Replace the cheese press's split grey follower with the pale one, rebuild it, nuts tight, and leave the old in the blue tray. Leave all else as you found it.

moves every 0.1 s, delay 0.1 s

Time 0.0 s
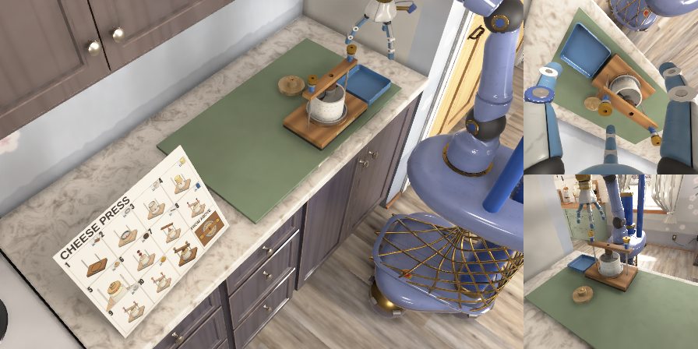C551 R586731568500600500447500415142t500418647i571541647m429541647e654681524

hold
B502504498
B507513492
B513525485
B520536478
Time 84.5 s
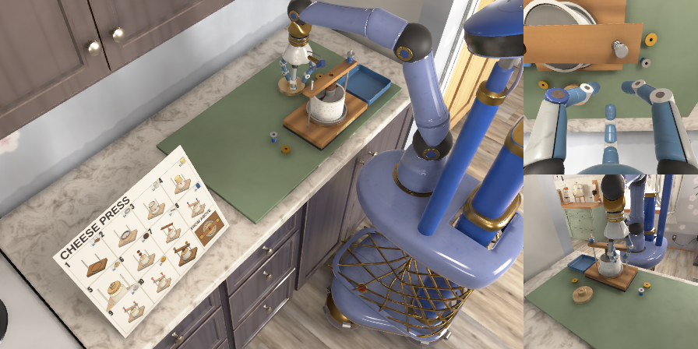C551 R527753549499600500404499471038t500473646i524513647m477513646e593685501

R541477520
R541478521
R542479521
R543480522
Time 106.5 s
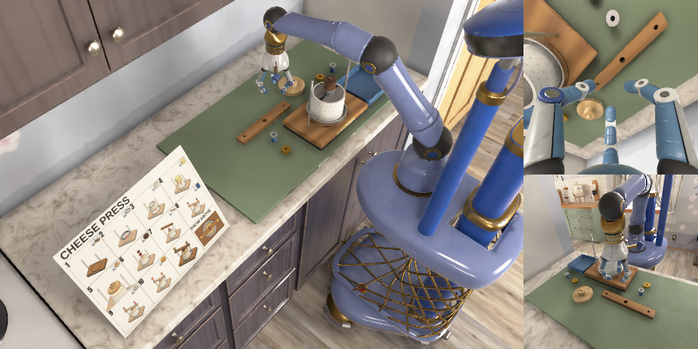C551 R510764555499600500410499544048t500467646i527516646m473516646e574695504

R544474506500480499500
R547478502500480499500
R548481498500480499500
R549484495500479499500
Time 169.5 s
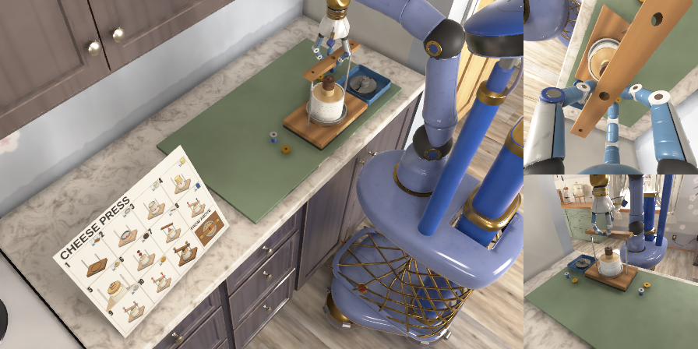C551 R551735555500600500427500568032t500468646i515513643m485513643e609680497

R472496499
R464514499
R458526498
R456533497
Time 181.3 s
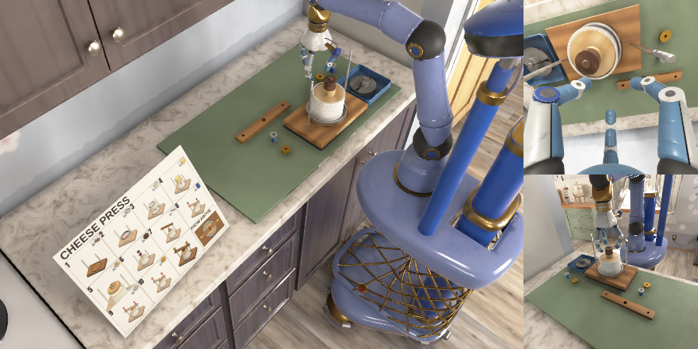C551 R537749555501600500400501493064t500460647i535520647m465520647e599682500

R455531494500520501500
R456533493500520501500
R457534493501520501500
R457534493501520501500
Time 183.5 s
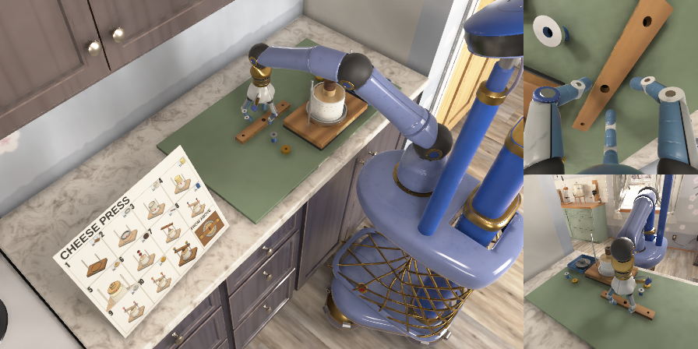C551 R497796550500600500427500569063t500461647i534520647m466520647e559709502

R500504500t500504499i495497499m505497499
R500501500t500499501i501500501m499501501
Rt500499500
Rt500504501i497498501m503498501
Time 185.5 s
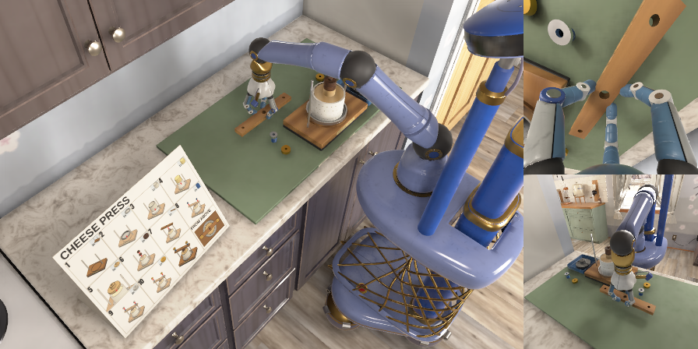C551 R498787550500600500427500568035t500468647i518512644m481512644e561706502

R511446501i501490498m499490498
R515446502
R520448502
R526450503
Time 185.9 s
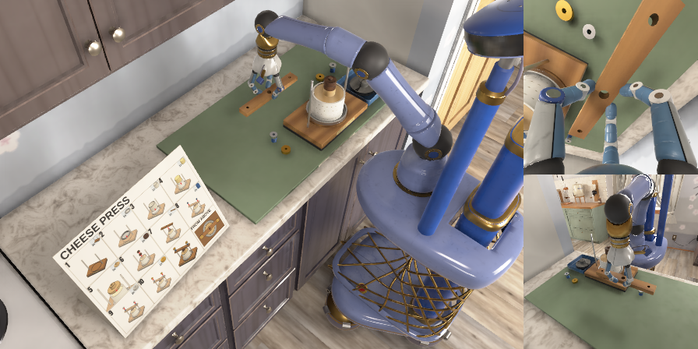C551 R503764551500600500427500569035t500467647i519512644m481512644e568699502

R532453503499499499500
R537457503
R542463504e527482494
R547469505
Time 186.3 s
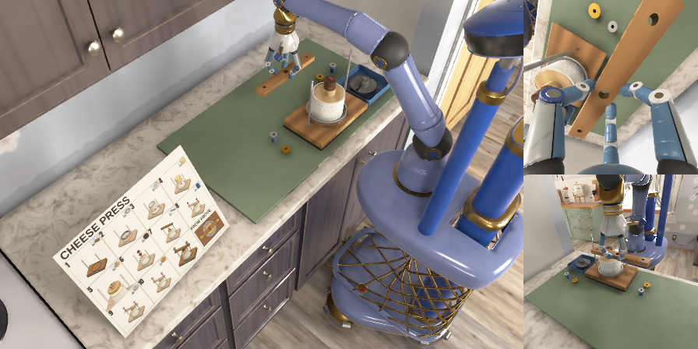C551 R517745552500600500427500568035t500467647i519512644m481511644e579691502

R550475504
R553480505499500498500
R551487505
R546494504
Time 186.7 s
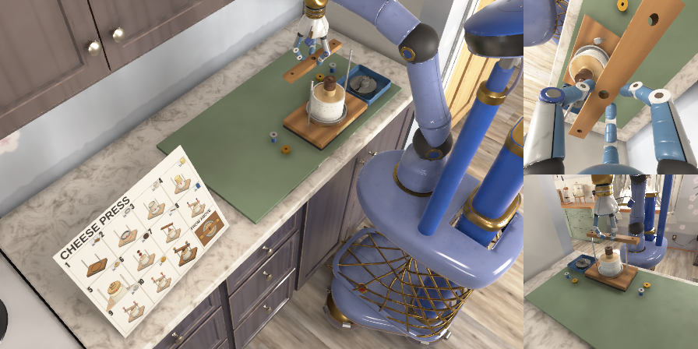C551 R538735554500600499427501568035t500467647i519512644m481511644e595684498

R535501503t500516495i502491499m498492499
R519506502
R507508501
R502505500
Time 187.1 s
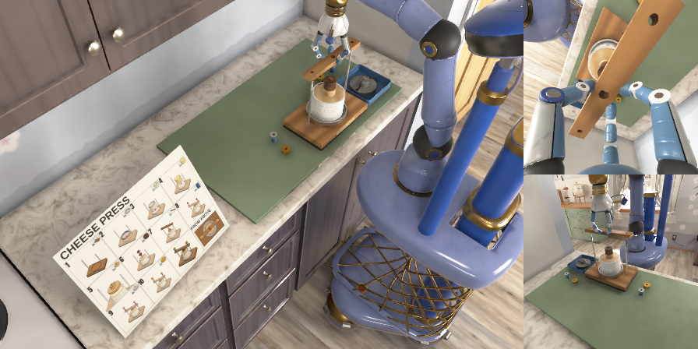C551 R551735555501600499427501568036t500467647i519512644m481512644e607680497

R501502500
hold
hold
hold
R500500500
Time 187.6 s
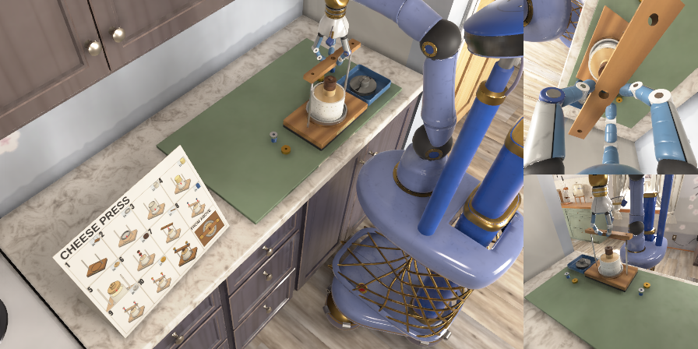C551 R551736555501600499427502568036t500467647i519512644m481512644e607680497

R500502500
R500504500500499500500
R500505500
R500505500
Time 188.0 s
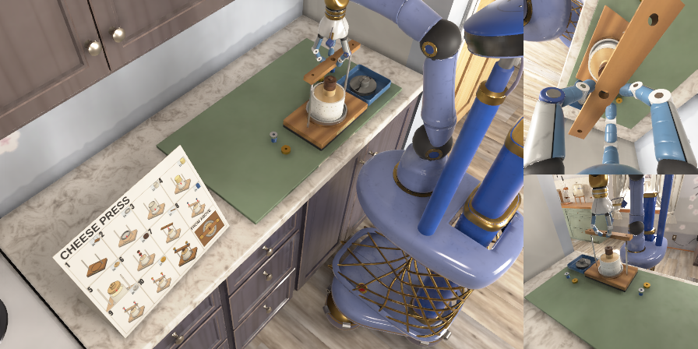C551 R551738555501600499426502567036t500467647i519512644m481512644e607680497

R500505500
R500504500
R500502500
R500501500
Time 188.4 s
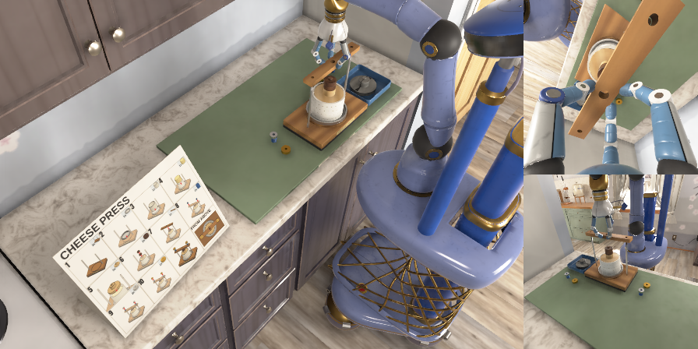C551 R551740555501600499426502567036t500467647i519512644m481512644e607680497

hold
hold
hold
R500501500
R500503500
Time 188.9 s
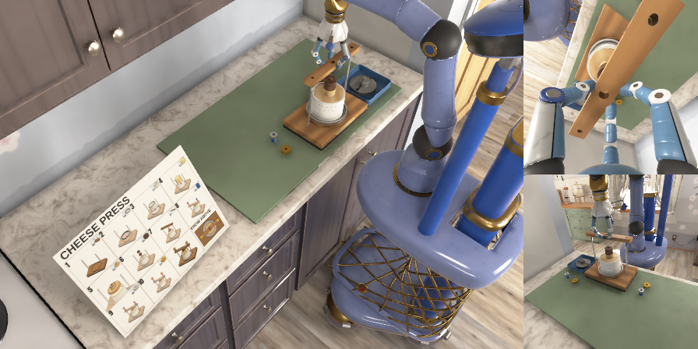C551 R551740555501600499426502567036t500467647i519512644m481512644e607680497

R500504500
R501505500
R501506500
R500505500
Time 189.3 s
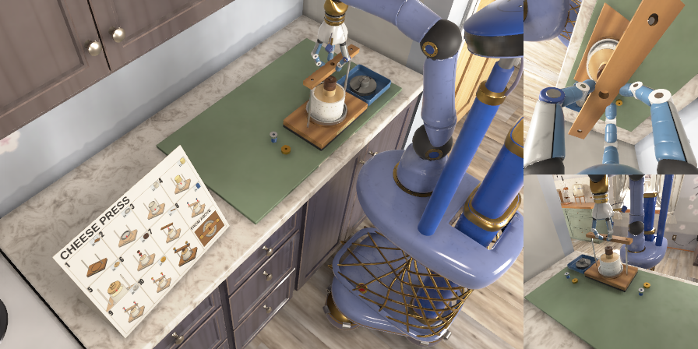C551 R551742555501600499426502567036t500467647i519512644m481512644e607680497

R500505500
R500505500
R500505500
R500505500
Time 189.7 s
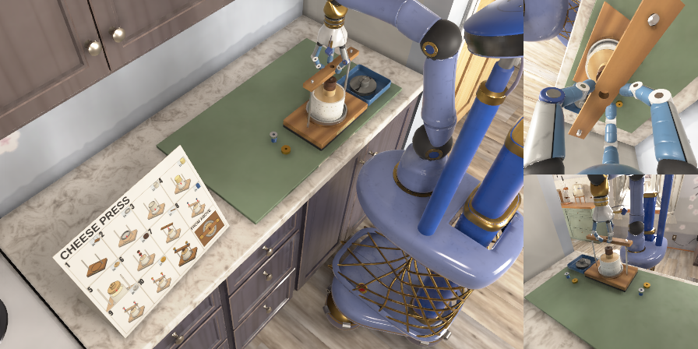C551 R551745555501600499426502567036t500467647i519512644m481512644e607680497

R500505500
R500505500
R500505500
R500505500
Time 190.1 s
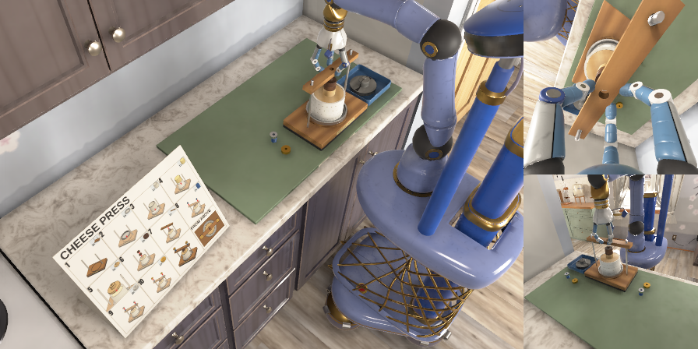C551 R551747555501600499426502567036t500467647i519512644m481512644e607680497

R501505500
R501505500
R500505500
R500505500
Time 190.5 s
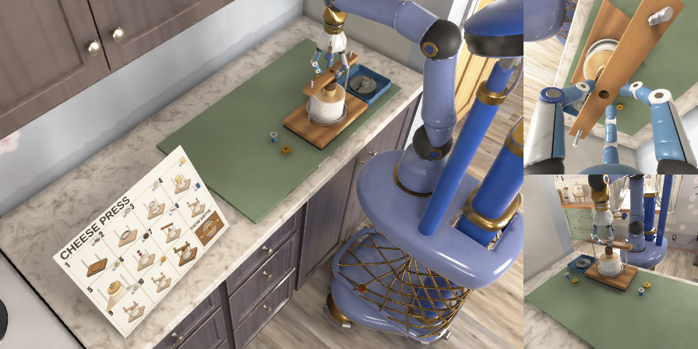C551 R551750555501600499426502567036t500467647i519512644m481512644e607680497

R500505500
R500505500
R500505500
R500505500
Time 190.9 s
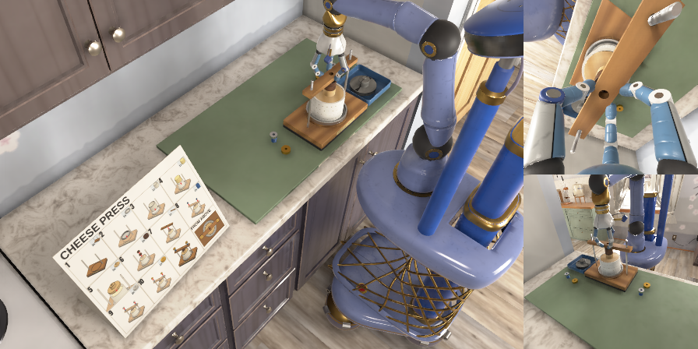C551 R551752555501600499426502567036t500467647i519512644m481512644e607680497

R500505500
R500503500
R500501500
hold
R500501500
hold
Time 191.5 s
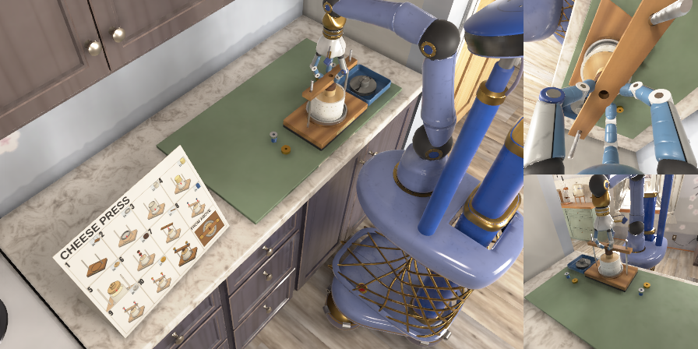C551 R551754555501600499426502567036t500467647i519512644m481512644e606680497

hold
Rt500509497i500496499m500496499
R500500500t500501500i500499500m500499500
Rt500499500i501500500m499500500
Rt500499500i502500500m498500500
Rt500498500i503501500m497501500
Ri503501500m497501500
Rt500492499i513506501m488506501
Rt500493500i513506502m487506502
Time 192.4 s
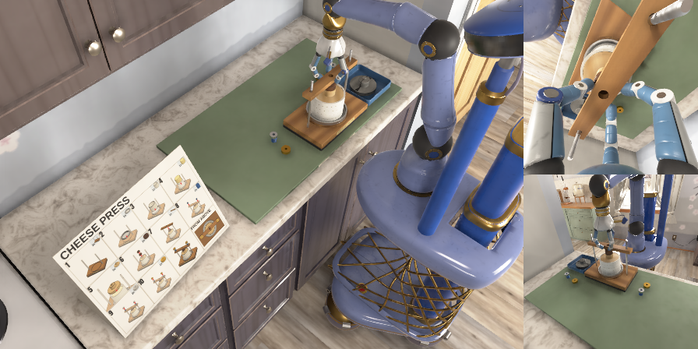C551 R551754555501600499426502567042t500463647i521514645m479514644e606680497

Rt500497500
R500498500t500502500m494503501
R500494500
R500488500t500503500i498499501m502499501
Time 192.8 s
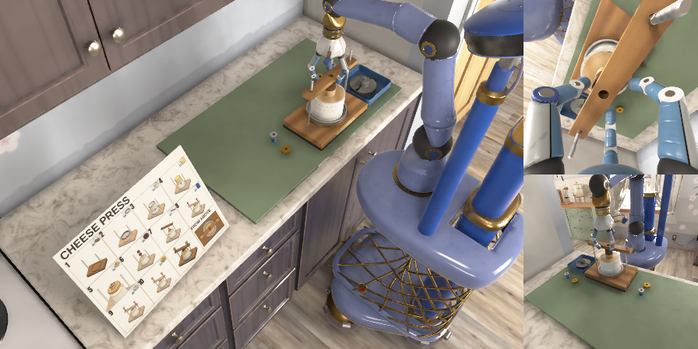C551 R551753555501600499426502567063t500459647i533519646m467519646e606680497

R497479500t500507500i493496500m507496500
R492472499t500512500i490494500m510494500
R479472496500496500500t500503499i497498499m503499499
R466477493500492500500t500507498i492495497m508496498
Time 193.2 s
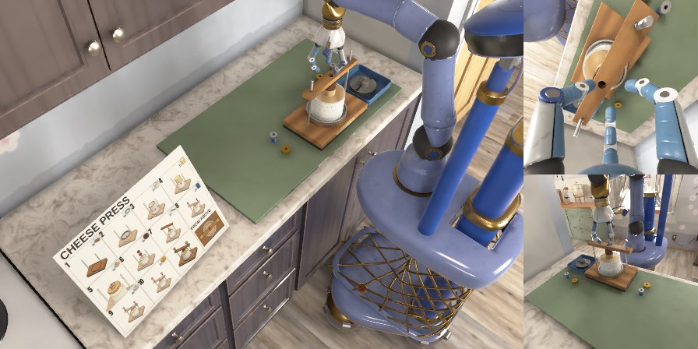C551 R548744555501600499426501567046t500468647i526515647m473515646e606680497

R457485489500488500500t500504500i498499500m503498500
R453492485500484500500t500504499i496498499m504497499
R453498478500483500500t500499501i501501501m499500501
R455504474500483501500t500500501i499500500m501500500
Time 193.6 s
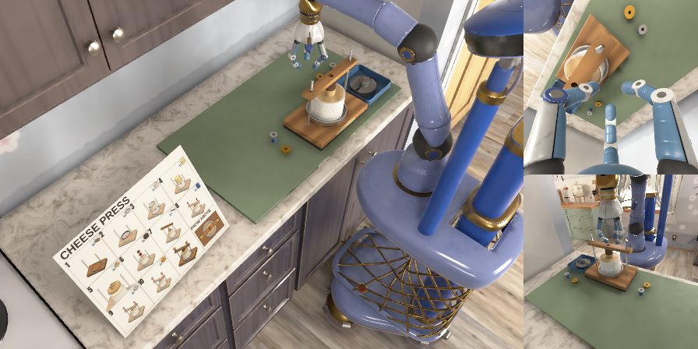C551 R530738549502600499414502551038t500472646i523513645m477513645e594684498

R461512470500482501500t500505499i494497498m506497498e479509492
R467521468500482501500t500501500i501500500m500500501
R474530469500483501500t500504499i495497499m505497499
R480538474500483501500t500498501i503502502m497502502
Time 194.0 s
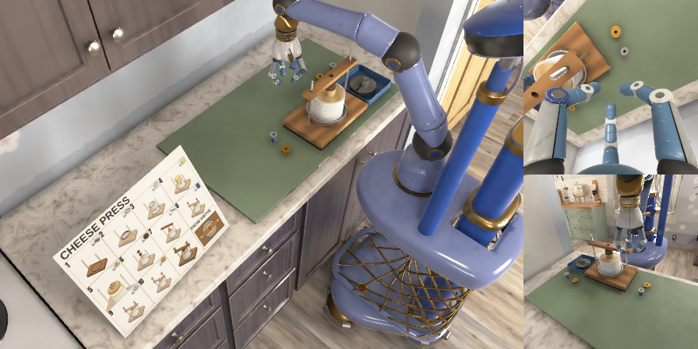C551 R514745537502600500404502527034t500474646i521512645m479512646e584688496

R486543480500482501500
R489547484500482501500t500498501
R493549490500483501500
R496549494500483501500i501500500m499500500
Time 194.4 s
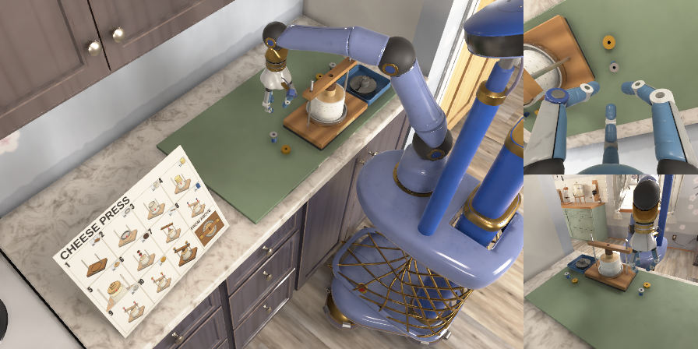C551 R508764528501600500400501501037t500473647i523514647m477514647e581689494

R498546496500483501500
R499539498500484501500
R500527499500487501500
R501515500500491501500
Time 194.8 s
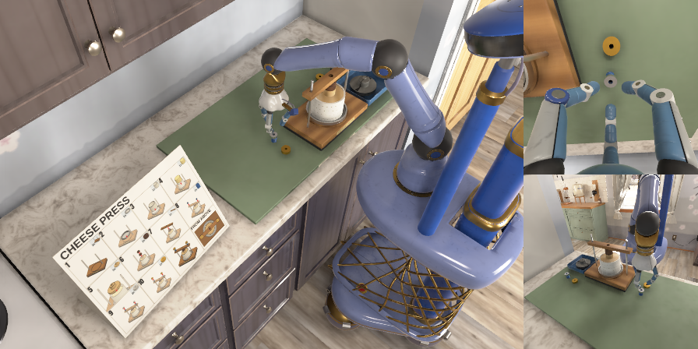C551 R507783527501600500403501477038t500473647i523513647m477513647e577692494

R501507501500495500500
R500504500500498500500
hold
hold
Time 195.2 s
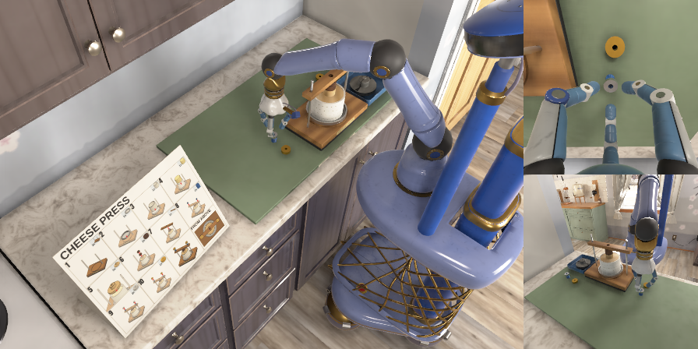C551 R507786527500600500404500471038t500473647i523513647m477513647e576692495

hold
R501504500
R501510500
R501517500e493504498
